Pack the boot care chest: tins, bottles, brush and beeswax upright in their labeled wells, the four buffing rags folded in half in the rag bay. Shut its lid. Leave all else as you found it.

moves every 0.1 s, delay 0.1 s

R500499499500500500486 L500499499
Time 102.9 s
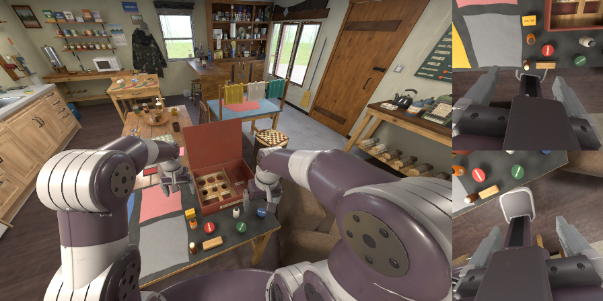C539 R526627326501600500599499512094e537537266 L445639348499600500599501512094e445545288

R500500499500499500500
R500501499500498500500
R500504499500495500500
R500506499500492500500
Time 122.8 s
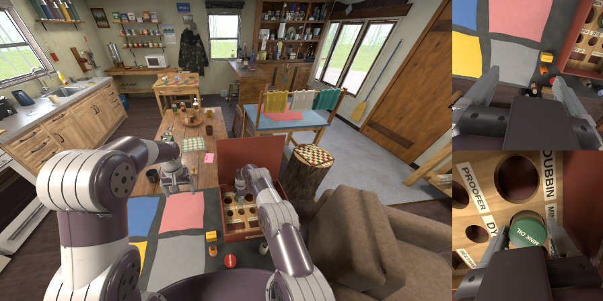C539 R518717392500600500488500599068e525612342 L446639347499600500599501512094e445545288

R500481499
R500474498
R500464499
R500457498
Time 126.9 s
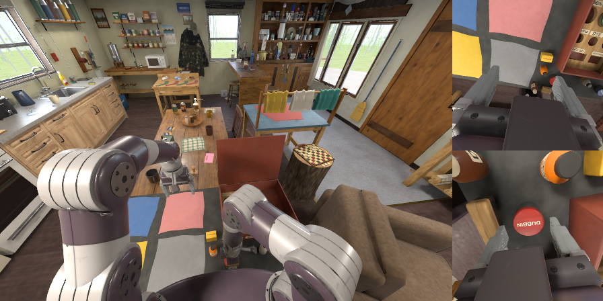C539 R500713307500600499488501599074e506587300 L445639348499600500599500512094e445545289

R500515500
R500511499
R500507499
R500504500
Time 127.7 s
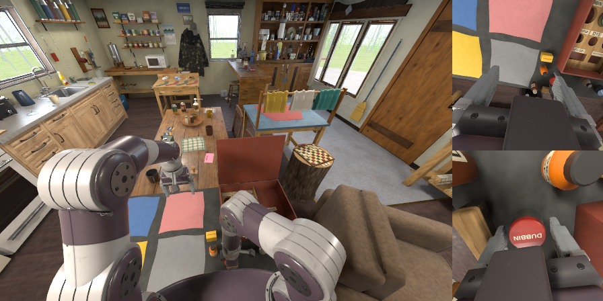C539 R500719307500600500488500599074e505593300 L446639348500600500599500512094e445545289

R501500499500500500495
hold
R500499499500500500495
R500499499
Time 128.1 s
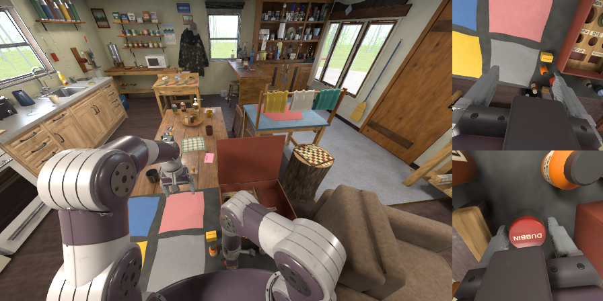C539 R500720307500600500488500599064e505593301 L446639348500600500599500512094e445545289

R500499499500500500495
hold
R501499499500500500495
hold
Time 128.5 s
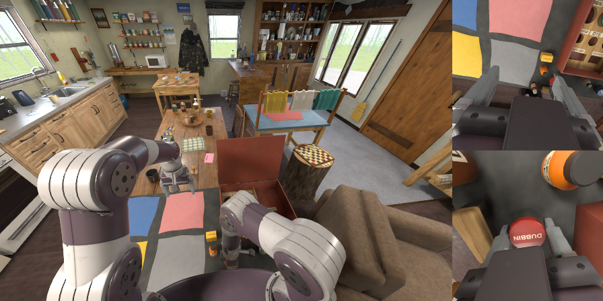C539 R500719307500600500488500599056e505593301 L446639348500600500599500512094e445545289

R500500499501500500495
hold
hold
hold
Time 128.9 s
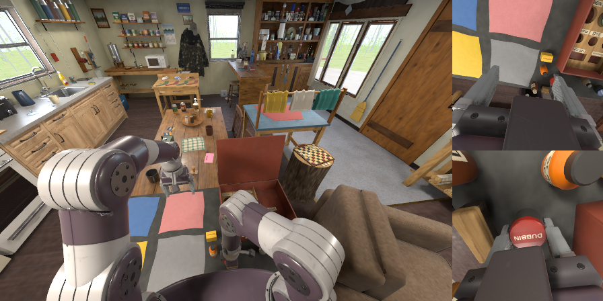C539 R500719307500600500488500599056e504593301 L445639348500600500599500512094e445545289

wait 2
R500496499
R500491499
R500482499
R501474499
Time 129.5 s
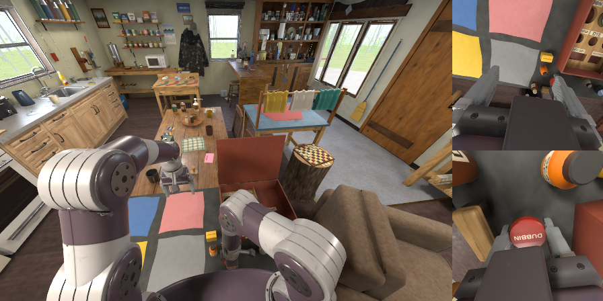C539 R500717307500600501488499599056e505589300 L446639348500600500599500512094e445545288

R500465499499500500500
R500459499
R500455500
R500455502500500500500
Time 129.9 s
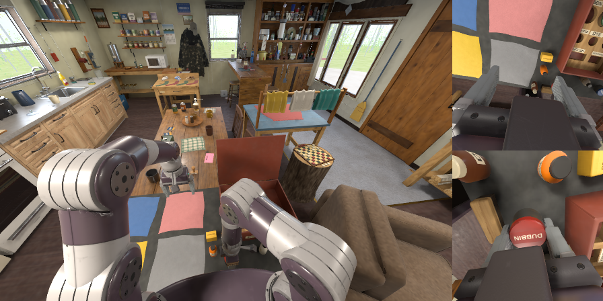C539 R500702307500600500488500599056e505573300 L446639348500600500599500512094e445545289

R500462509
R500468516
R500477524499500500500
R500487534e509491519
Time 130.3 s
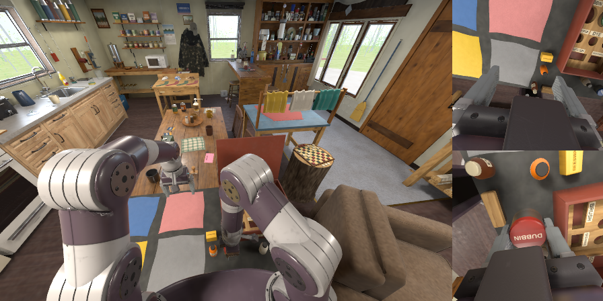C539 R500686312500600500488500599056e506559306 L446639348499600500599501512094e445545289

R501494542
R502498545
R501499545
R500500545
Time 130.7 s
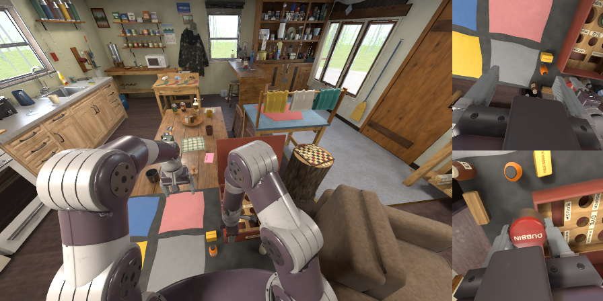C539 R500684330500600499488501599056e510560313 L446639348499600500599500512094e445545288

R500500545
R500499545
R500499544
R499499544
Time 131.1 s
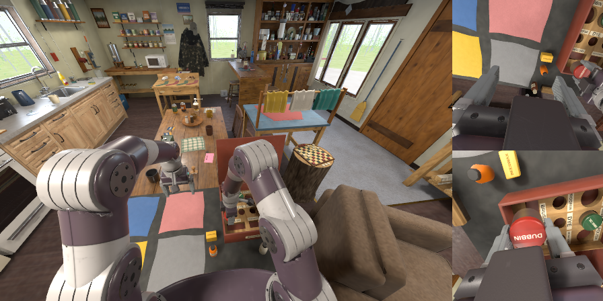C539 R501684349500600499488501599056e513565320 L446639348500600500599500512094e445545288

R499500545501500501500
R500500545
R500500546
R500501545
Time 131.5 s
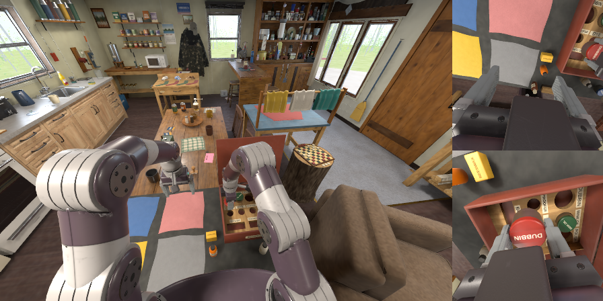C539 R501684368500600499488501599056e515574328 L446639348499600500599500512094e445545288

R499508541
R499519536
R499525528
R499526519
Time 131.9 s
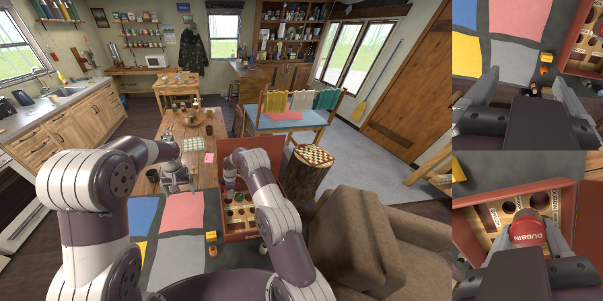C539 R501689385500600499488501599056e516588336 L446639347499600500599500512094e445545288

R499521511
R499514506
R499507503
R500502500
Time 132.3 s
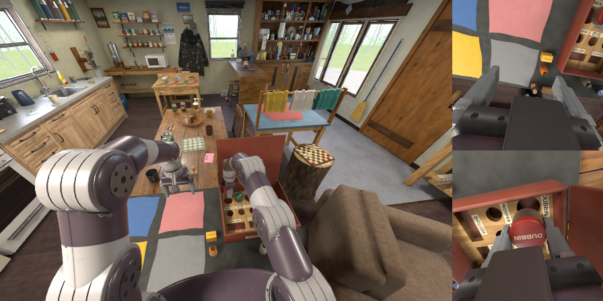C539 R501697390500600500488500599056e515596338 L446639347499600500599500512094e445545288

hold
hold
R500500499
R500502499
R500504499
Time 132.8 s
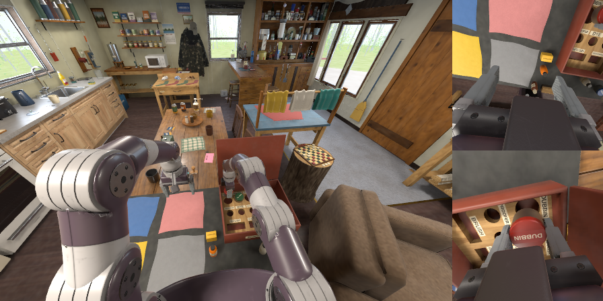C539 R501698390500600500488500599056e515596338 L446639347499600500599500512094e445545288

R500505499
R500505498
R501505498
R501504499
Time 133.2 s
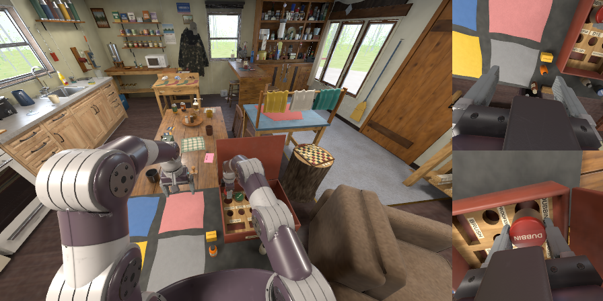C539 R501700390500600500488500599056e515598339 L446639347499600500599500512094e445545288

R500504499
R500505499
R500505499
R500505499
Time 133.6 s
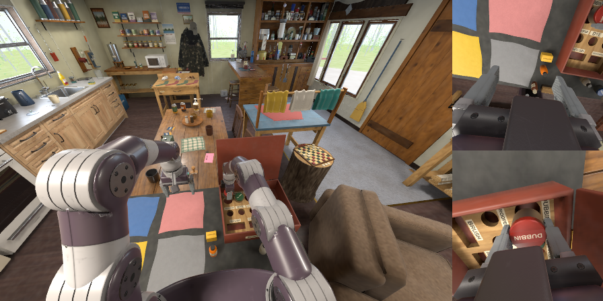C539 R501703390500600500488500599056e515600339 L446639347499600500599500512094e445545288

R500504499
R501504499
R501504499
R500505499
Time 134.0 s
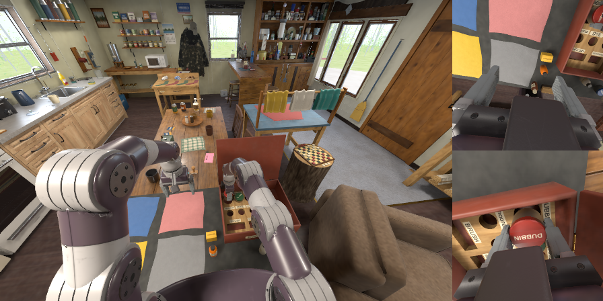C539 R501705390500600500488500599056e515602339 L446639347500600500599500512094e445545288

R500505499
R500504499
R500504499
R500505499
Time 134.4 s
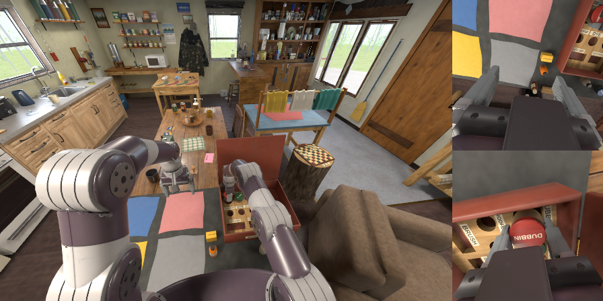C539 R501708390500600500488500599056e515604340 L446639347500600500599500512094e445545288

R501505499
R501504499
R500504499
R500504499
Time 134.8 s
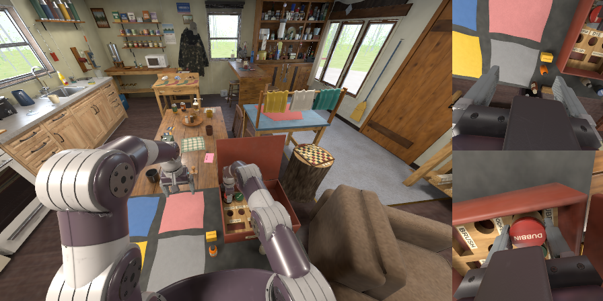C539 R501710390500600500488500599056e515607340 L446639347499600500599500512094e445545288

R500505499
R500505499
R500505499
R500504499
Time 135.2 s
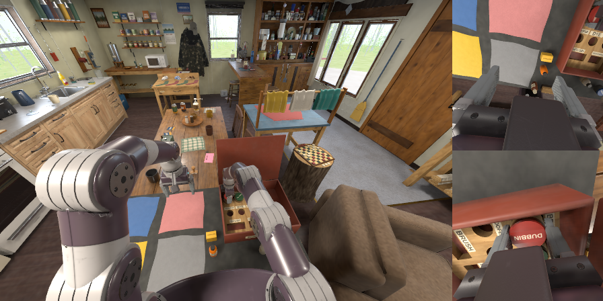C539 R501713390500600500488500599056e515609340 L446639347500600500599500512094e445545288

R501504499
R501504499
R500505499
R500505499
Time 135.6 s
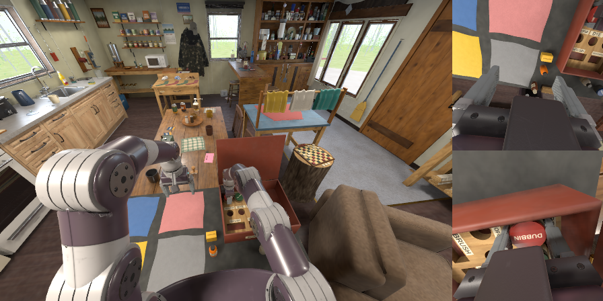C539 R501716390500600500488500599056e515611341 L446639347499600500599500512094e445545288

R500504499
R500504499
R500499499
hold
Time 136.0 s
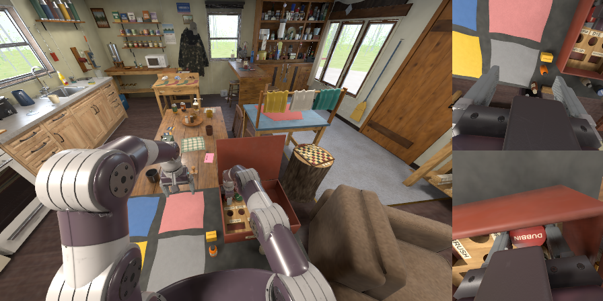C539 R501717390500600500488500599056e514613341 L446639348500600500599500512094e445545288

hold
hold
hold
hold
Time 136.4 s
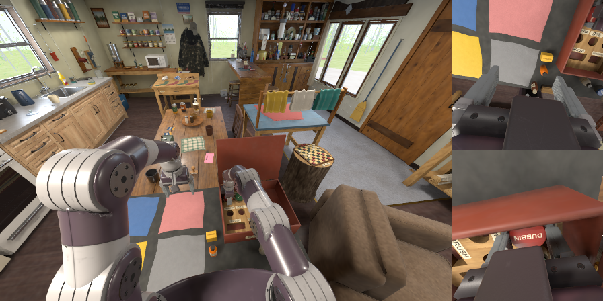C539 R501717390500600500488500599056e514612341 L446639347500600500599500512094e445545288

R501498498500500500512
hold
R500499499
hold
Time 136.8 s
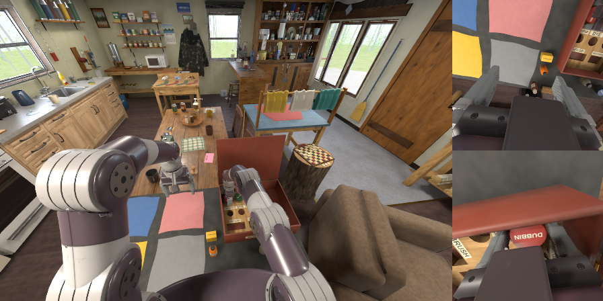C539 R501717390500600500488500599068e514612341 L446639347500600500599500512094e445545288

hold
hold
R501495499
R501490499
R500482499
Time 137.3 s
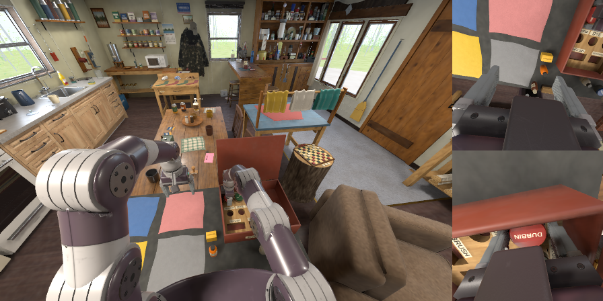C539 R501715390500600500488500599068e515611340 L446639347500600500599500512094e445545288

R500474499
R500465499
R501458499
R504456495500500499500
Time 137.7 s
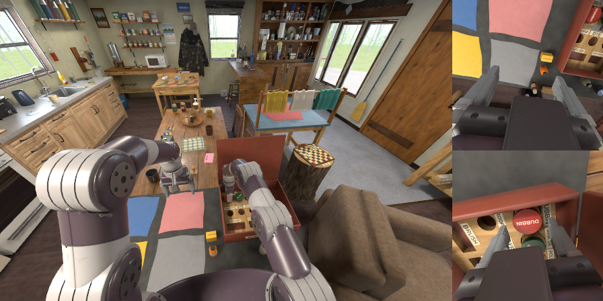C539 R501702390500600500488500599068e515599339 L446639347500600500599500512094e445545288

R509457491
R518467482
R527478474
R532489469
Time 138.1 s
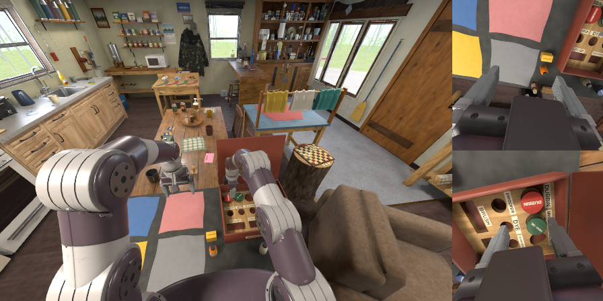C539 R508688383500600501488499599068e519582334 L446639347500600500599500512094e445545288

R534496467
R534499466
R533499467
R534499467
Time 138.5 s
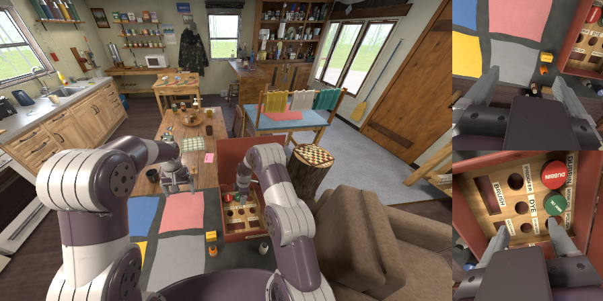C539 R521687370500600501488499599068e527573329 L446639348500600500599500512094e445545288

R534500467
R534500467
R533500467
R533499468
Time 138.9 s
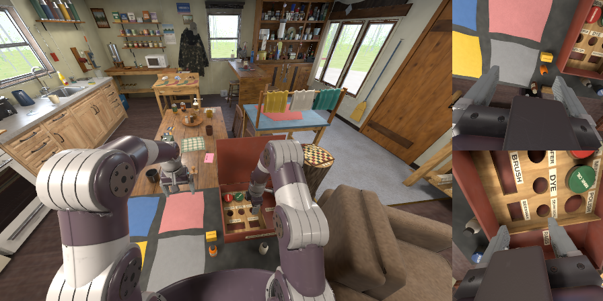C539 R535687357500600501488499599068e535567325 L445639348500600500599500512094e445545288

R533499467
R533500467
R533500468
R533500467500500499500
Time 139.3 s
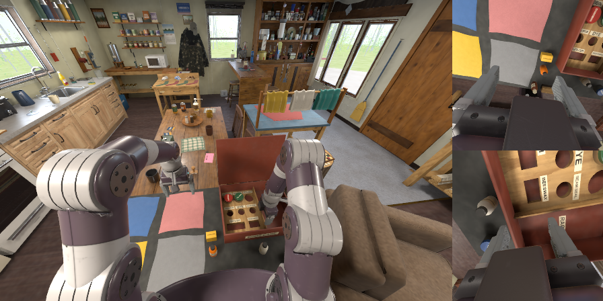C539 R549687343500600501488499599068e545564321 L445639348500600500599500512094e445545288

R533499467
R533499467
R533499468
R533500468
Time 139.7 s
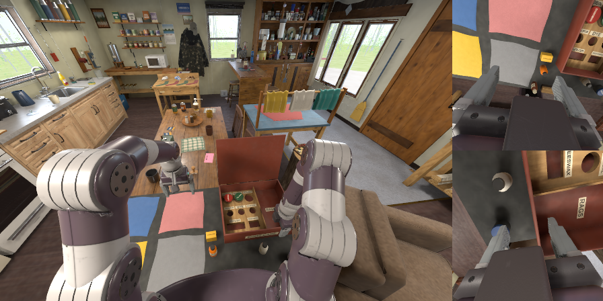C539 R562687330500600501488499599068e556562315 L445639348500600500599500512094e445545288

R533500468
R532503467
R530507470e535506489 Le500501500
R524518476e534517497
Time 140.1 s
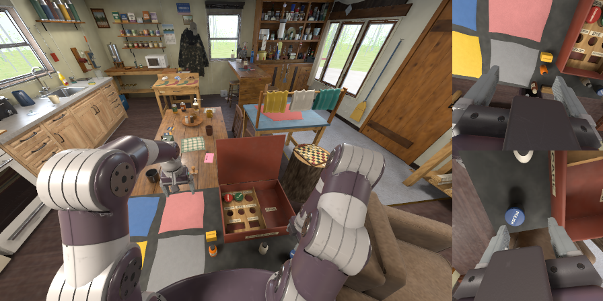C539 R575689316500600501488499599068e570563310 L445639348500600500599500512094e445545289

R517529483
R509532489
R503528493
R501519496
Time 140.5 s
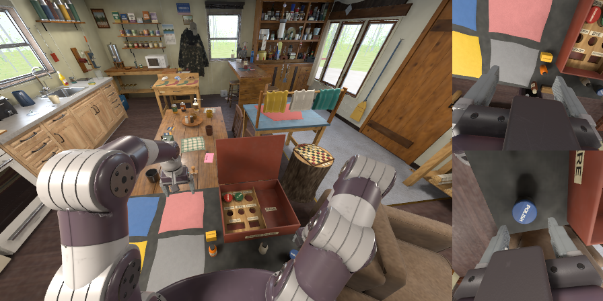C539 R580701311500600501488499599068e580574312 L445639348499600500599501512094e444545288

R500511497
hold
R499501499
hold
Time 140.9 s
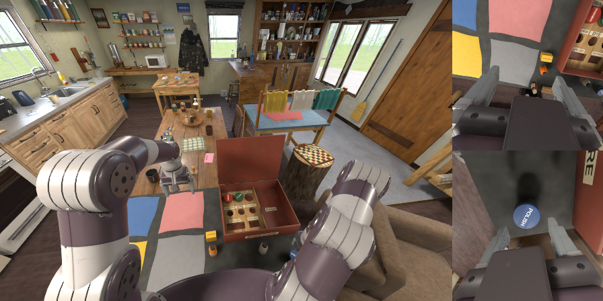C539 R580705311500600501488499599068e582578313 L445639348499600500599501512094e444545288

hold
R500499499
hold
R499501499500500500506
R499504499
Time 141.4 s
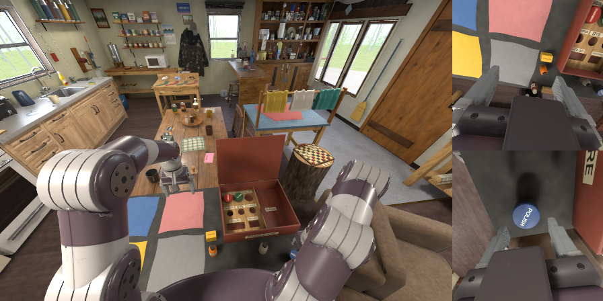C539 R580705311500600501488499599068e582578314 L445639348499600500599501512094e444545288

R499510499
R499518498
R499523498
R499524498
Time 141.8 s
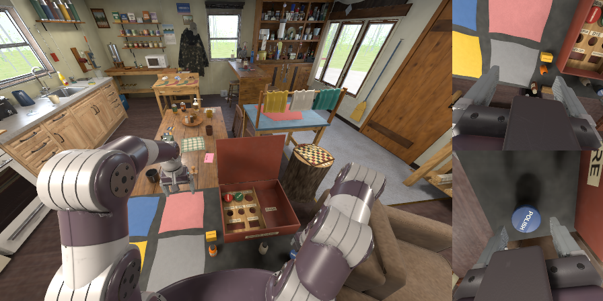C539 R580711310500600500488500599074e585586316 L445639348499600500599501512094e445545288

R499520498
R499513498
R499506498
hold
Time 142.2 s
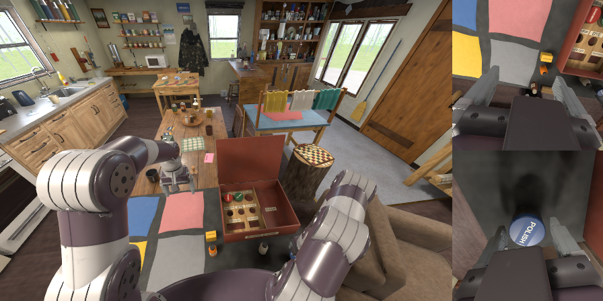C539 R580719310500600500488500599074e586593318 L445639348499600500599501512094e444545288

hold
hold
R499499499499500500500
R499499499499500500495
hold
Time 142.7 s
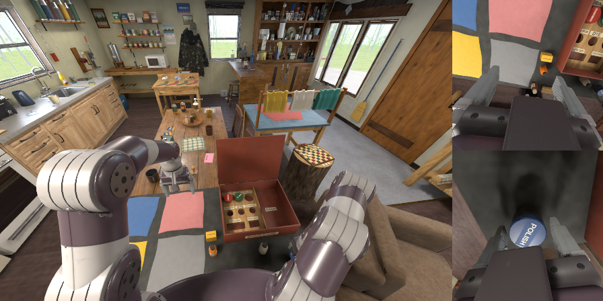C539 R580719310500600500488500599074e586593318 L445639348499600500599501512094e444545288

R499499499500500500495
hold
R500499499501500500495
hold
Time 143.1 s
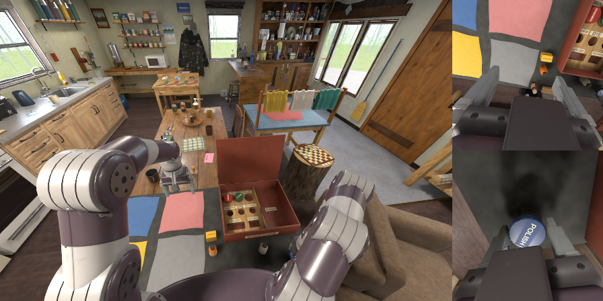C539 R580719310500600500488500599059e586593318 L445639348499600500599501512094e444545288

R499499499500500499495
hold
R499499499500500500495
hold
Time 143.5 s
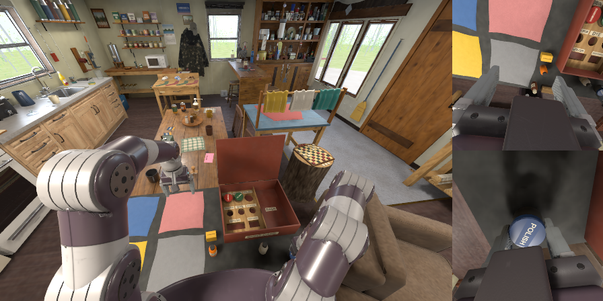C539 R580719310501600500488500599056e586593318 L445639348499600500599501512094e444545288

hold
hold
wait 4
R499499500
hold
